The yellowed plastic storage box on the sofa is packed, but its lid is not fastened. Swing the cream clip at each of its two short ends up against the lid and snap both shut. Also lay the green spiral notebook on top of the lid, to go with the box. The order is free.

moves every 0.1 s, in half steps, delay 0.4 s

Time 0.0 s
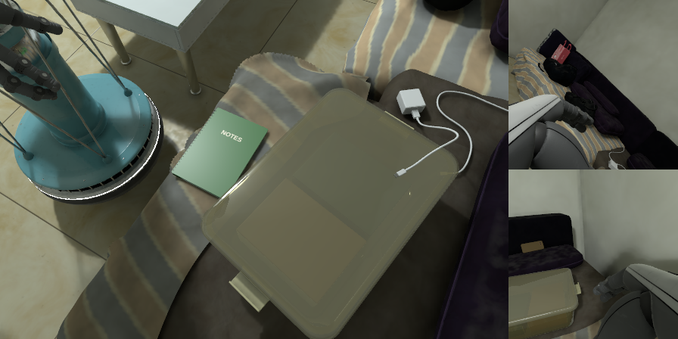C564 R425586340566574513519500402096t515488623i521606624m504606625e350534301 L415583450564513424424498435096t515512623i521394624m504394625e304546483

hold
R500502500 L500504500
R500510500e492508506 L500510500e502508504
R500520500e488516510 L500520500e503518508
R500530500e489524509 L500530500e505526510
R500538500e492530509 L500538500e506532508
R500548500e493534510 L500548500e507538507
R500554500e495536511 L500556500499500501500e512540508
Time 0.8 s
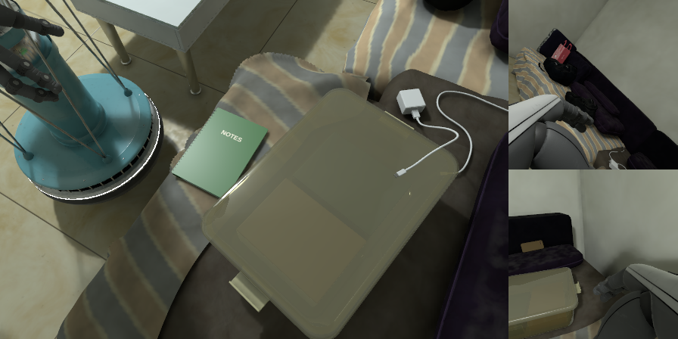C564 R425588340566574513519500402096t515488623i521606624m504606625e349535302 L415585450564513424424498435096t515512623i521394624m504394625e304546483

R500550500499500501500e496534510 L500550500e509538508
R500546500e497532509 L500546500e507536507
R500540500e499530504 L500540500e506534505
R500540500e499528504 L500540500e506534505
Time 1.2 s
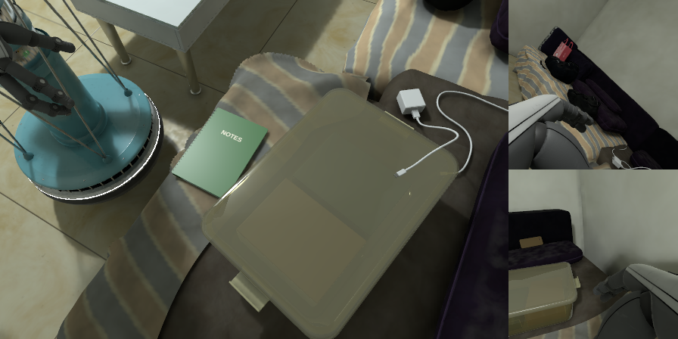C564 R425597340566574513519500402096t515488623i521606624m504606625e347541304 L415594450564513424424498435096t515512623i521394624m504394625e305553485

R500542500e500528506 L500542500e506534505
R500542500e500528506 L500542500e506534505
R500542500e502528504 L500542500e507534507
R500542500e502526504 L500542500e506534505
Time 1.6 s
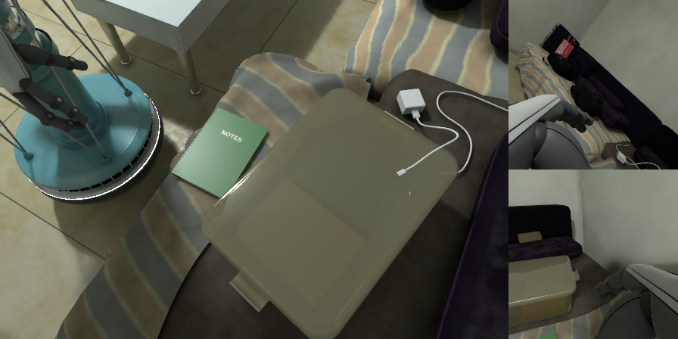C564 R425605340565575512519499402096t515488623i521606624m504606625e347548305 L415603450564513424424497435096t515512623i521394624m504394625e307561487

R500540500e502526504 L500540500e506532505
R500538500e502524504 L500538500e506532505
R500540500e503526506 L500540500e507532507
R500540500e503526506 L500540500e507532507
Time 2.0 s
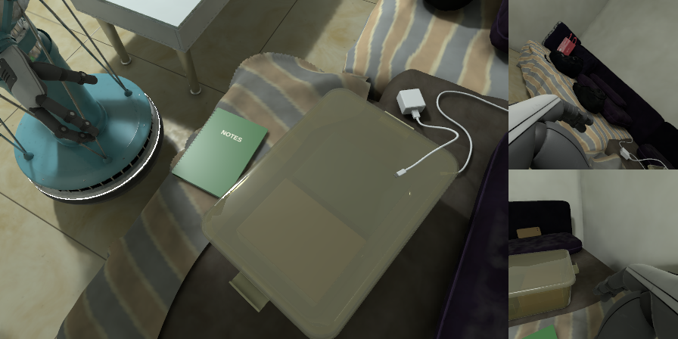C564 R425615340565575512519499402096t515488623i521606624m504606625e347554307 L415613450564513424424497435096t515512623i521394624m504394625e309568488

R500540500e503526506 L500540500e507532507
R500542500e503524506 L500540500e509534505
R500542500e504524507 L500540500e510534507
R500542500e503524508 L501542499e510534507
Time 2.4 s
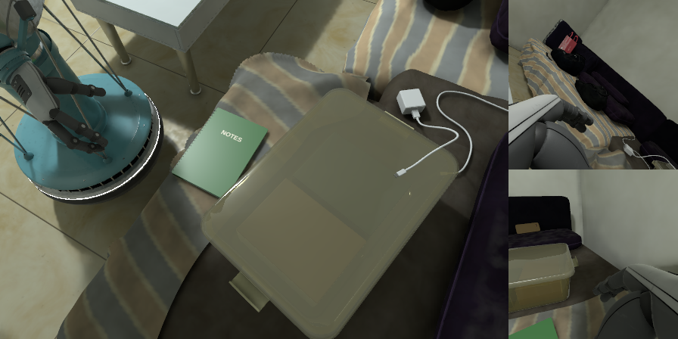C564 R425624340565575512519499402096t515488623i521606624m504606625e348559308 L415622450564513424424497435096t515512623i521394624m504394625e310575489

R500540500e503524508 L501542499e510534507
R500540500e503524508 L500542500e510534510
R500542500e505524510 L500542500e512534511
R500542500e505522510 L500540500e510532510
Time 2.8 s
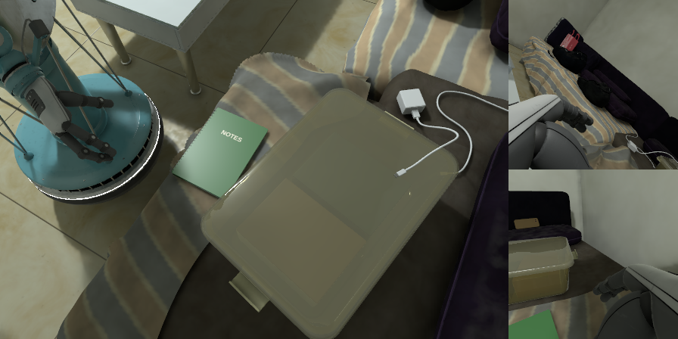C564 R425633340565575512519499402096t515488623i521606624m504606625e348565309 L415630450564513424424497435096t515512623i521394624m504394625e312582490

R500534500501500499500e503518508 L500534500e509530508
R500524500e500512508 L500524500501500499500e507522510
R501514501e496506510 L500514500e506514508
Re495502509 L500504500
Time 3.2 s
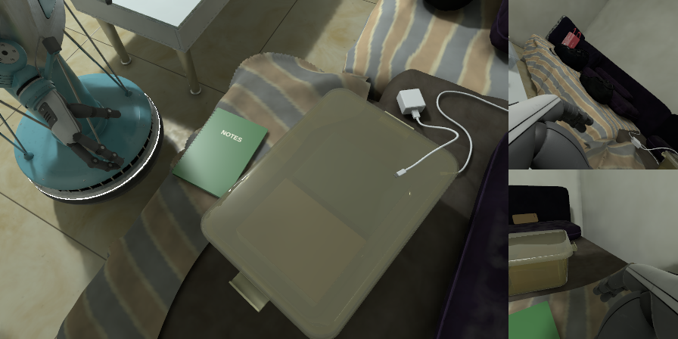C564 R425640340565575512519499402096t515488623i521606624m504606625e349570311 L415638450564513424424497435096t515512623i521394624m504394625e315589492

hold
hold
hold
hold
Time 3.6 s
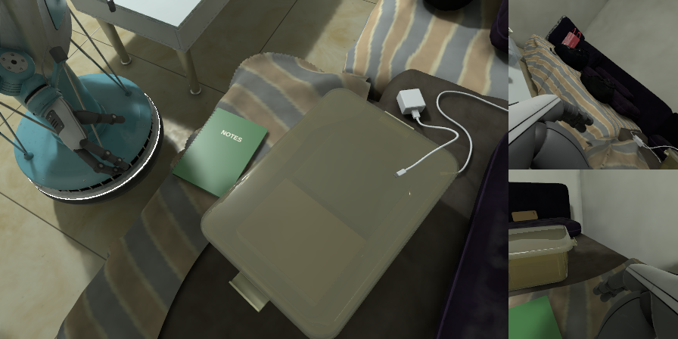C564 R425646340566574513519500402096t515488623i521606624m504606625e349573313 L415643450564513424424498435096t515512623i521394624m504394625e316594494

R500500500 L500500500
R500498500e501498499 L500498500e500502503
Re504496498 Le497504506
R500500500e507496496 Le496506504
Re510496495 Le497506503
R500500500e508496497 L500500500e499506504
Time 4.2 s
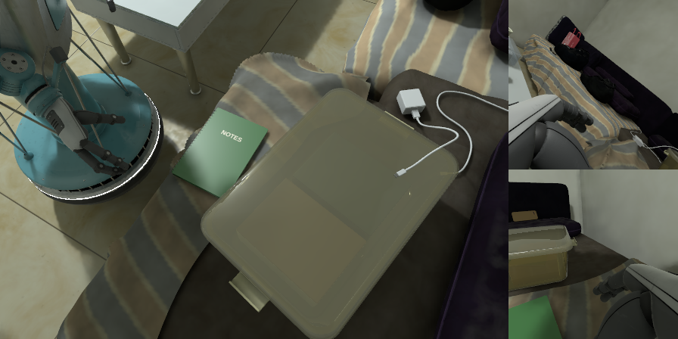C564 R425646340566574513519500402096t515488623i521606624m504606625e349573314 L415643450564513424424498435096t515512623i521394624m504394625e316594494

R500502500e507498498 Le499506504
L500502500
hold
hold
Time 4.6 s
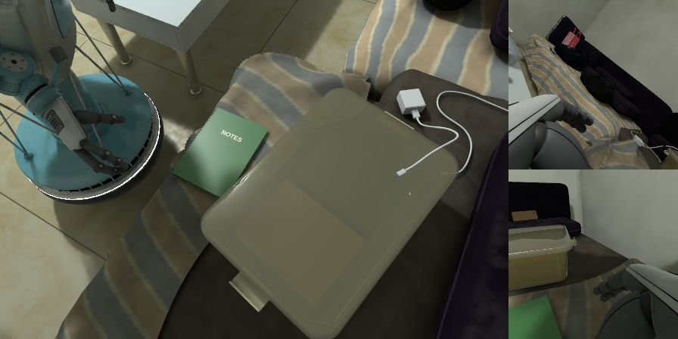C564 R425646340565575513519500402096t515488623i521606624m504606625e350572313 L415643450564513424424498435096t515512623i521394624m504394625e315595495

hold
hold
R517502502501492487500
R537504505498482473500
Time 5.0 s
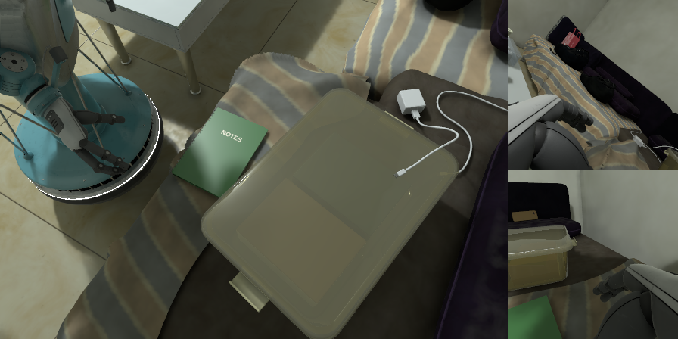C564 R425646340566574513519500402096t515488623i521606624m504606625e351572313 L415643450564513424424498435096t515512623i521394624m504394625e315596495

R555504508495472462500
R565504512490464455500
R570504513484458452500
R573504513479456453500
R571502515472456457500
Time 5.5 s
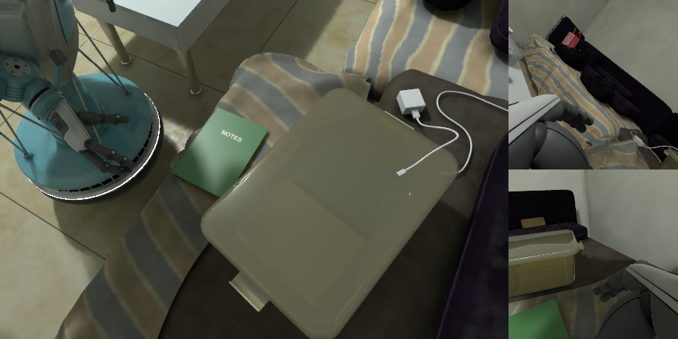C564 R427646340569570515523499403096t515488623i521606624m504606625e353574311 L415643450564513424424498435096t515512623i521394624m504394625e315596495

R568500515465456461500e571544468
R567498516461458466500
R567496516455458469500
R566494518450462472500
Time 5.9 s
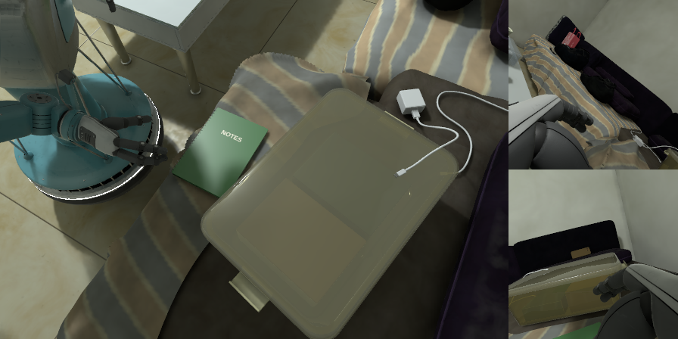C564 R444646344583544533547475416096t515488623i521606624m504606625e362585306 L415643450564513424424498435096t515512623i521394624m504394625e315596495

R564494516447464475500
R560494518446466479500
R559492519443470482500
R560492521439474486500
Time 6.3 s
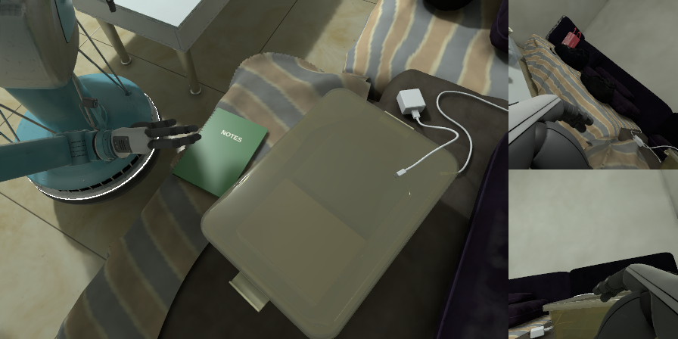C564 R458645348580535549559440445096t515488623i521606624m504606625e377593300 L415643450564513424424498435096t515512623i521394624m504394625e315596495

R563490521436476486500
R560490521436478489500e553472476
R557490521435480493500
R556492522432484496500
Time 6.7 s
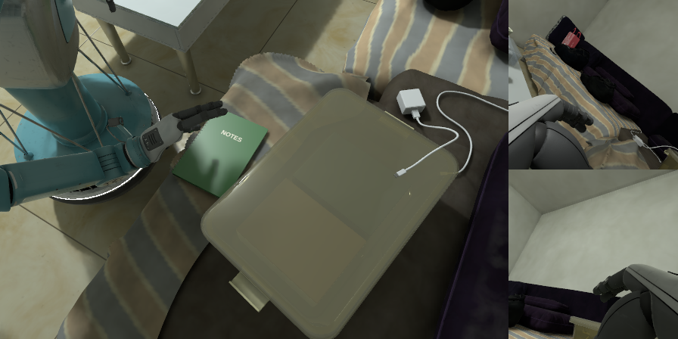C564 R471644352574543552555417489096t515488623i521606624m504606625e390593294 L415643450564513424424498435096t515512623i521394624m504394625e315596495

R556492522433488498500
R550492520441492499500
R543492521450492500500
R540494521452492501500e462620593
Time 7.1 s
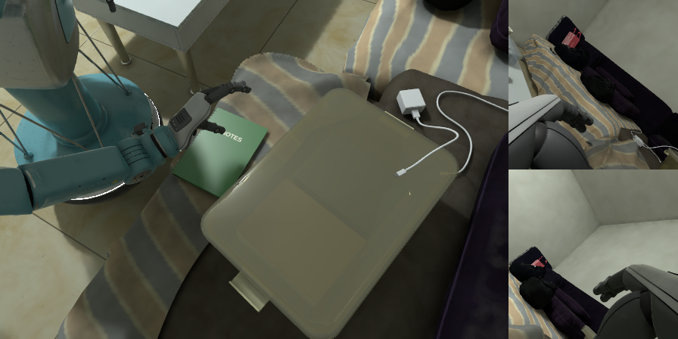C564 R484643356570559540547420537096t515488623i521606624m504606625e401587290 L415643450564513424424498435096t515512623i521394624m504394625e315596495

R546496524445494503500
R553498522437498506500
R561500522432502511500
R566498521431504512500
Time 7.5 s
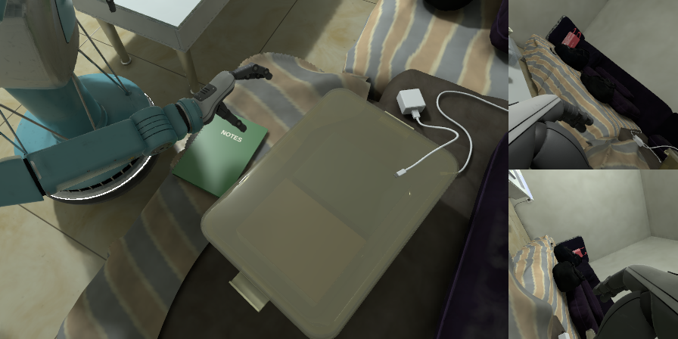C564 R495641360569571516542443571096t515488623i521606624m504606625e395599297 L415643450564513424424498435096t515512623i521394624m504394625e315596495

R569496521430506513500
R569496521431510515500e641520569
R573496522433512516500e638506581
R577498520435512519500e634490588
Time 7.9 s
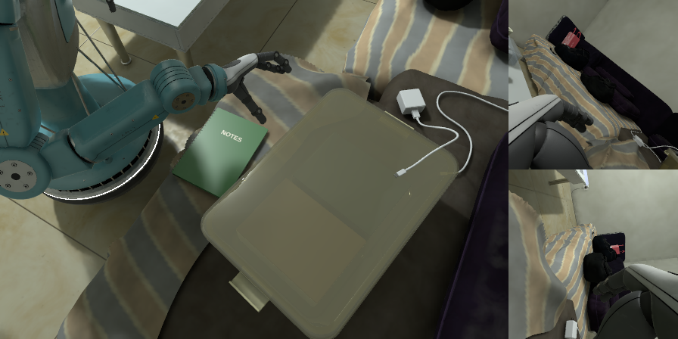C564 R504641363567574490541475588096t515488623i521606624m504606625e403620316 L415643450564513424424498435096t515512623i521394624m504394625e315596495

R583496517436514522500
R584498516437514523500
R584496513446512523500
R578496508458510521500
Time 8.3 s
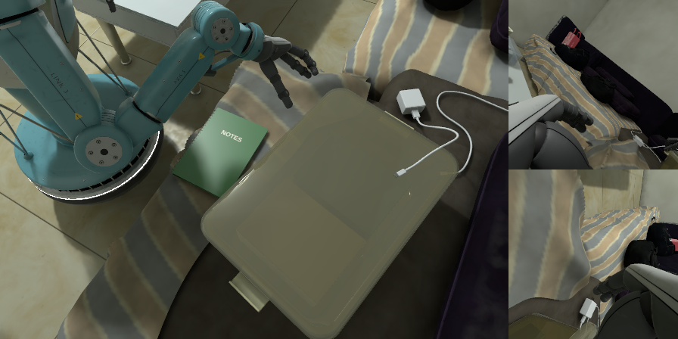C564 R520640367556563447546530584096t515488623i521606624m504606625e432625331 L415643450564513424424498435096t515512623i521394624m504394625e315596495

R558498503471508516500
R537500502481504512500
R518502501492502506500
hold
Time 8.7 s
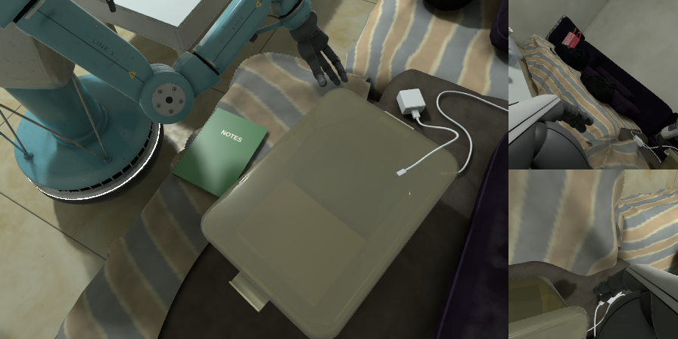C564 R537639369541540418545570556096t515488623i521606624m504606625e457617350 L415643450564513424424498435096t515512623i521394624m504394625e315596495

hold
hold
hold
hold
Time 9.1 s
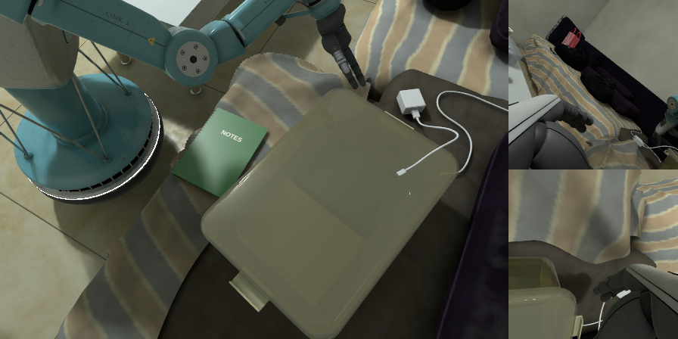C564 R546638369534529410540582541096t515488623i521606624m504606625e467609360 L415643450564513424424498435096t515512623i521394624m504394625e315596495

R510520487496500504500
R520540473490500510500
R527550465486500512500
R529546464488498510500
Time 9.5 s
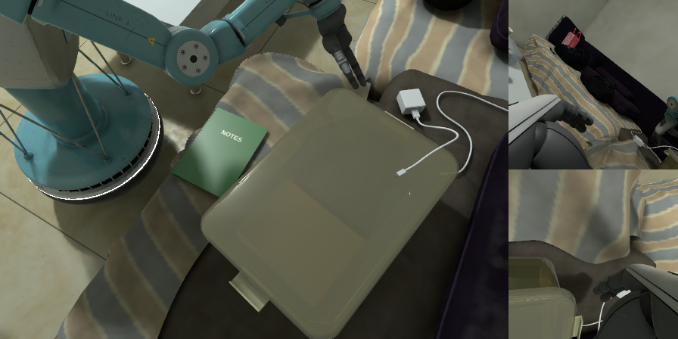C564 R546638369534529411540581542096t515488623i521606624m504606625e466609360 L415643450564513424424498435096t515512623i521394624m504394625e315596495

R529532461496498504500
R528516458504500498500
R528504455508500494500
R530500457508500494500
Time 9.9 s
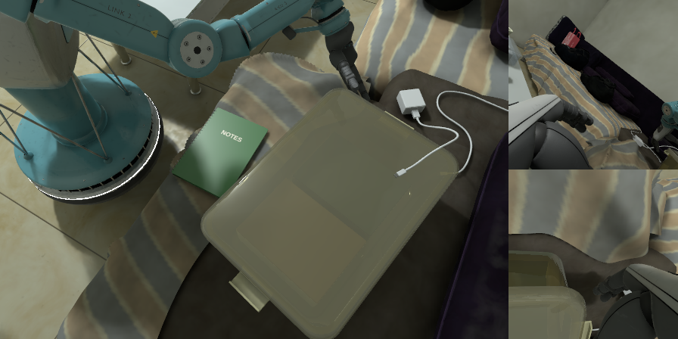C564 R550645363532524408535587535096t515488623i521606624m504606625e468606362 L415643450564513424424498435096t515512623i521394624m504394625e315596495

R528498458510500493500
R526494461514502491500
R515488470526510486500
R504480479541516483500
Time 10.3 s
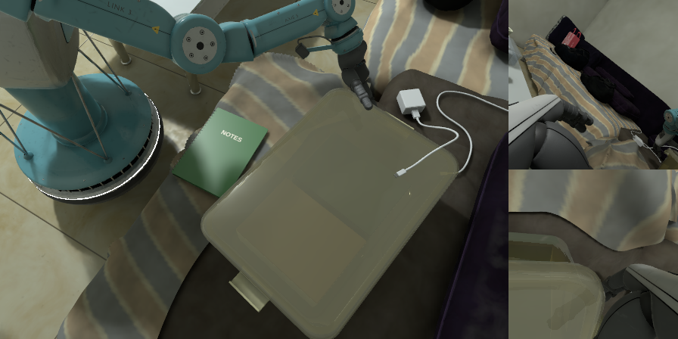C564 R556649354533526409536586537096t515488623i521606624m504606625e471603361 L415643450564513424424498435096t515512623i521394624m504394625e315596495

R499476483548520482500
R499474480550522484500
R501476482551524493500
R502478483551524504500
